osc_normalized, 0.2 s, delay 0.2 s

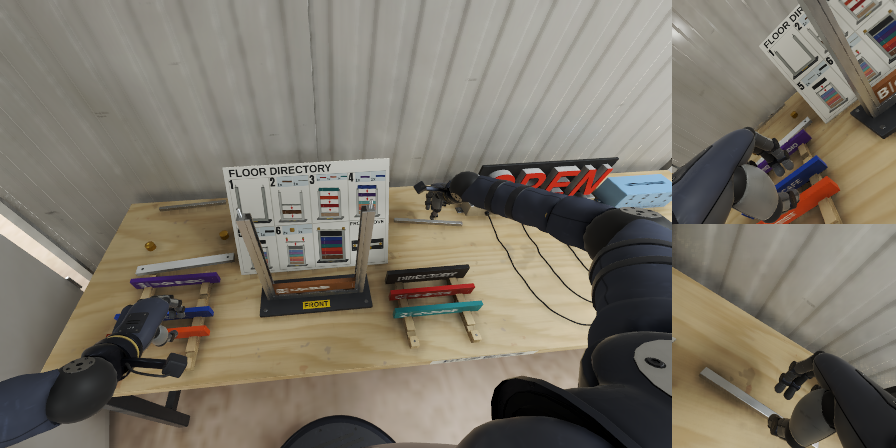R 621 -489 57, 0 0 -100, 93 -36 0, 25, tips 15 26 124, 24 67 125, 6 67 125, -10 40 66, -21 39 60. L 437 231 125, 25 0 -97, -95 20 -24, 22, tips 15 -28 125, 24 -65 125, 6 -66 125, -10 -40 66, -21 -39 59. Base. Head -17 49. Camera 125 -23 698, 63 -19 -76, -29 -96 0

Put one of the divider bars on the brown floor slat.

[0.000, 0.000, 0.000, 0.000, 0.000, 0.000, 0.47, 0.000, 0.000, 0.000, 0.000, 0.000, 0.000, 0.000, 0.000, 0.000, 0.000, 0.000, 0.000, 0.000, 0.000, 0.000, 0.092, 0.223, -0.055, -0.015, 0.129, -0.004, 0.53, 0.000, 0.000, 0.000, 0.000, 0.000, 0.000, 0.000, 0.000, 0.000, 0.000, 0.000, 0.000, 0.000, 0.000, 0.000, 0.000, 0.000, 0.000, 0.000, 0.000]
